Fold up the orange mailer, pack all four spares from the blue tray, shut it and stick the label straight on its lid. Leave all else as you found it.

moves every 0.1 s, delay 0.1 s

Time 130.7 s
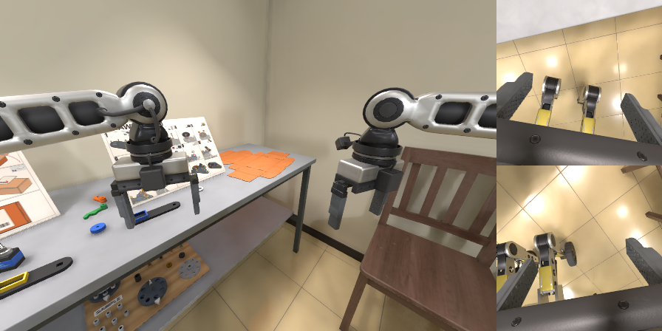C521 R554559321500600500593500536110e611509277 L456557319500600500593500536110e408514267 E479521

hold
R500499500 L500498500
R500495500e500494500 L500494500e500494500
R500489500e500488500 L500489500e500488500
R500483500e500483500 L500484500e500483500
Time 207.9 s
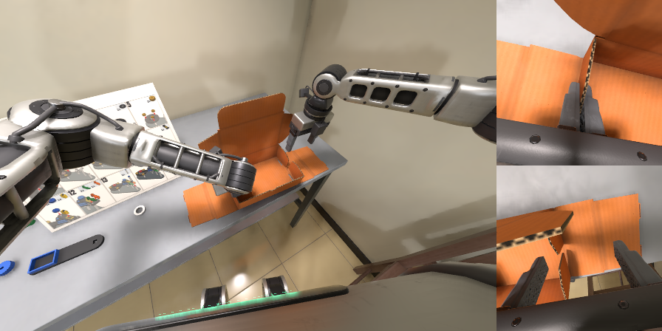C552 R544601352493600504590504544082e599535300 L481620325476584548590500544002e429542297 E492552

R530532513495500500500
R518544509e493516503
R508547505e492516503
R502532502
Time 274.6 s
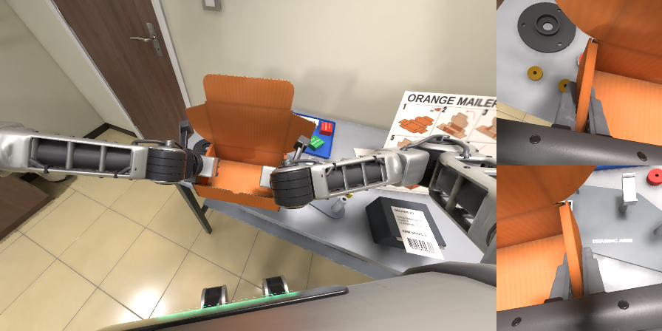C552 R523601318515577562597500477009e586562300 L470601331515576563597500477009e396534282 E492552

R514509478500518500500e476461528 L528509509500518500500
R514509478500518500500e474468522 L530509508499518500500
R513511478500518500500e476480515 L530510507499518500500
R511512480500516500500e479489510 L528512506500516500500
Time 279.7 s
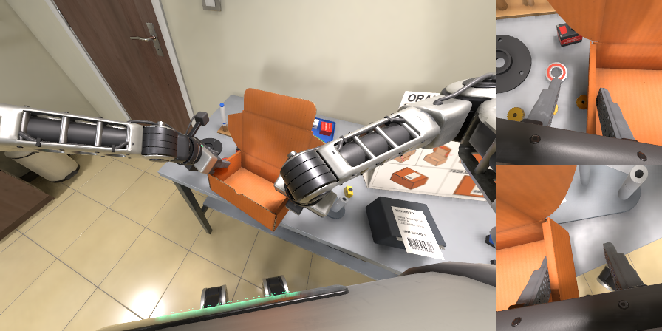C552 R534602300526592531580498440059e586538307 L478600334541577550572507431045e395525282 E492552

R514516494505500497500e501511497 L502509505509499502500
R513516494505500496500e498513498 L501508505509499502500
R511515494505501496500e496512500 L499507505509499502500
R508513494505501497500 L496507505508498502500
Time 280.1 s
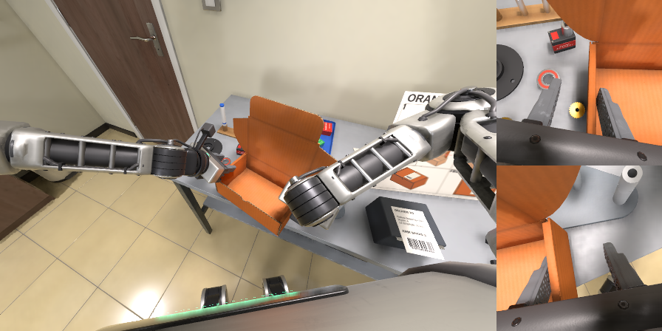C552 R538608299529588538580499440059e586542307 L482604333542570557571514430045e396534282 E492552

R506511494504500497500 L494506504507498502500
R505510495503500498500 L493505504506498502500
R504507496 L492504506
R504505496 L492504506
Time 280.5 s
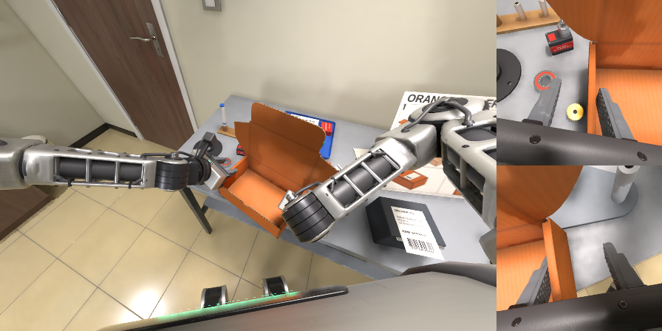C552 R539613298531585543579502439059e583547307 L483606332543566562570518431044e396540281 E492552

R504505496 L492505507
R504505497 L491505507
R504504497 L491505507
hold
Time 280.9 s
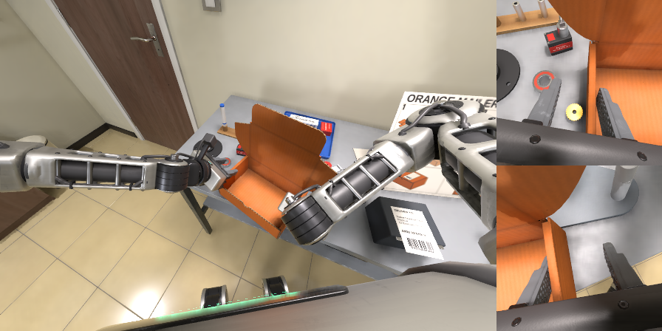C552 R539614298531585543579502439058e583548307 L483607332544565562570518431044e395542281 E492552

hold
hold
R500501500 L493505505
R497501502 L496504503501497503510
R495501504 L499504501501498503500
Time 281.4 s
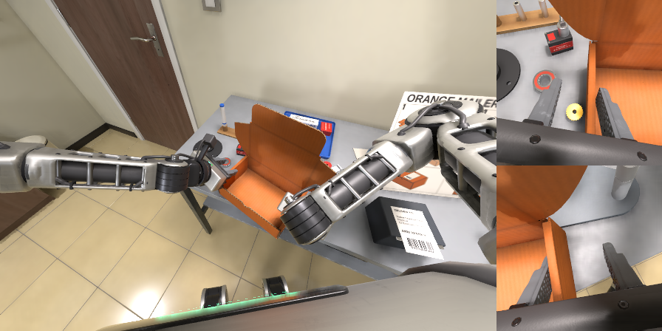C552 R538614298531585543579502439057e582548307 L483607332543565562571519432043e395542281 E492552

R494499505499500500500 L504498497
R492488503494500504500 L505486497
R491476500488501509500 L501474500500499500486
R491469498484501511500e526473492 L488473504496498500500
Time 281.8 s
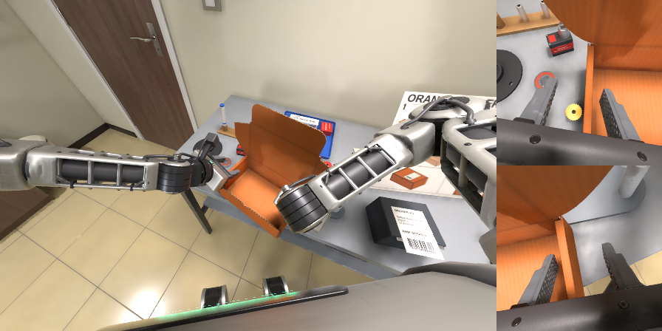C552 R535611299528588537579500439056e583546307 L484604332541566563571520433054e396541281 E492552

R490466497483500510500e522470493 L475479509492497501494
R489458497484498503500e511482498 L462487514489496501500e487460490
R492451496484496495500 L454493516486495501495
R503448494484494491500 L451495517485494501500
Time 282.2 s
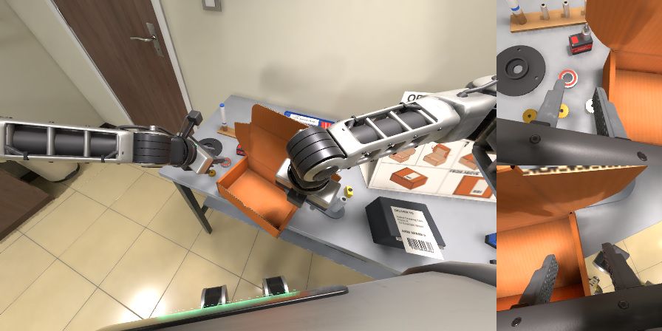C552 R531595298520597515580493440056e591537305 L471597336537574556574513434030e392529279 E492552

R515449492485493491500e503441496 L454496516486494501500e492478489
R529454493488493493500e520440483 L472496510491496500500e494494492
R539459496491493496500e535458469
R546469504495493499500e545481460 L500500500
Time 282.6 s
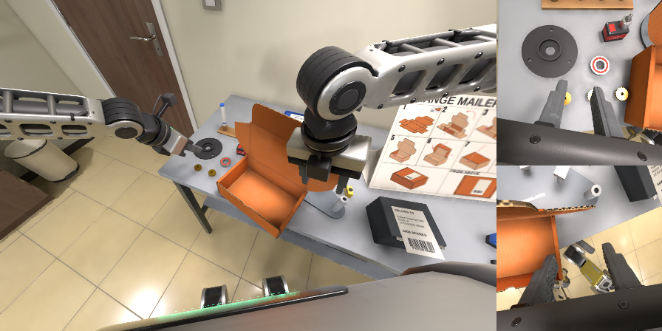C552 R539573295529596499584474452056e593517303 L456594341534582546579502438030e389518274 E492552

R549480513499493501500e547498455
R548490524503493503500
R544499534506493504500
R538507542508493504500
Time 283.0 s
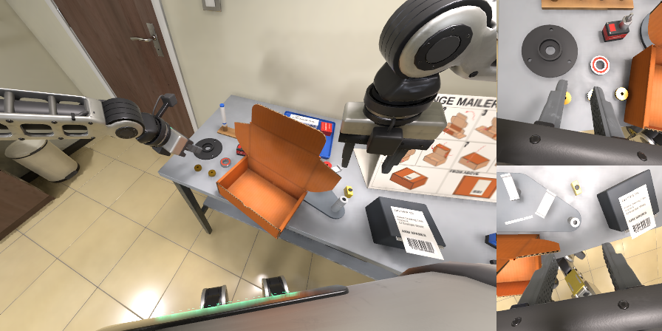C552 R558566303525597503590478461056e612516285 L456595341533582546579503438030e388518274 E492552

R532513546509494504500
R527517549510495504500
R523519551509495504500
R519521553508495503500
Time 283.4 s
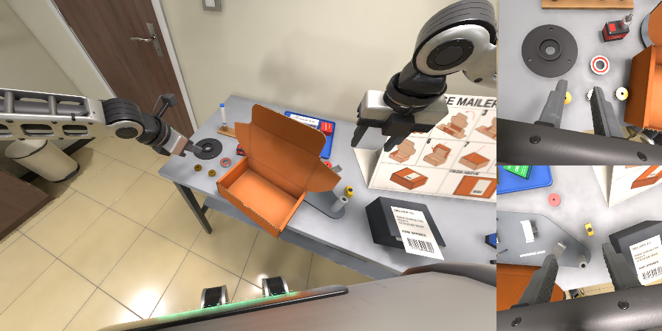C552 R570571322517597517594490467056e620523273 L456595341533582546579503438030e388518274 E492552

R516523553508496502500
R513524553507496502500
R511524552507496501500
R509525552506496501500
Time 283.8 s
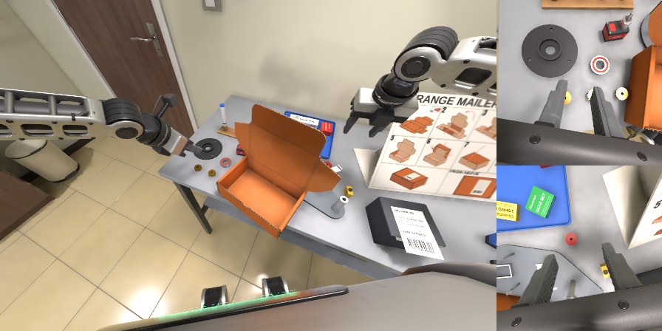C552 R576580344511596527596497473056e619525275 L456595341533582546579503438030e388518274 E492552

R508525552505496500500
R507526552505496500500e482502526
R506526552505496500500e480505528
R507525552504496499500e476508530
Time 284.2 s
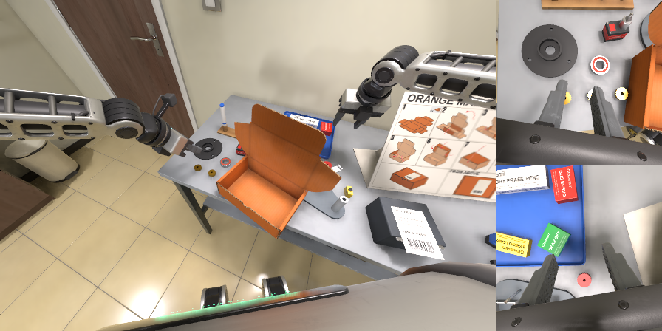C552 R579590366507594534598500478056e613527285 L456595341533582546579503438030e388518274 E492552

R507526551504496499500
R507526552504496498500
R507525548503496498500
R504517530
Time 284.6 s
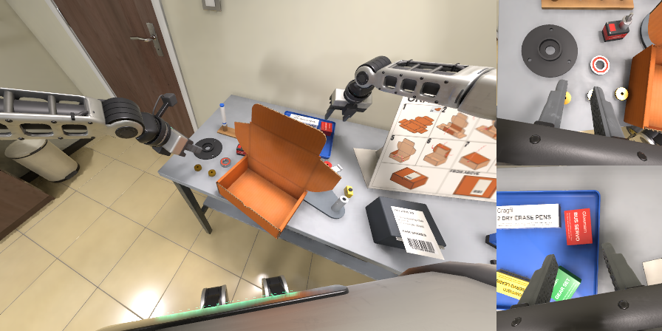C552 R582600388506592539599500484056e601532298 L456594341533582546579503438030e388518274 E492552

R502508510501499499500
hold
hold
hold
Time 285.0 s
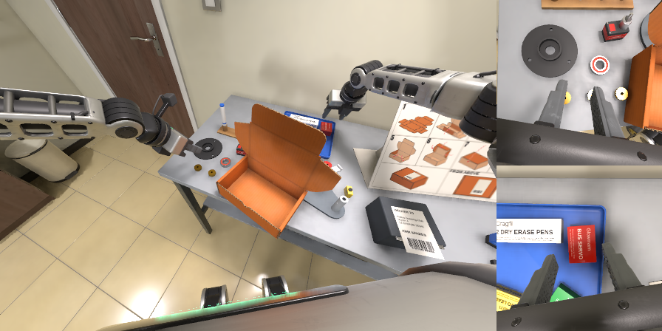C552 R583603393506591540599500486056e595535303 L456594341533582546579503438030e388518274 E492552

hold
L500499499
R500500499 L500498499
hold
hold
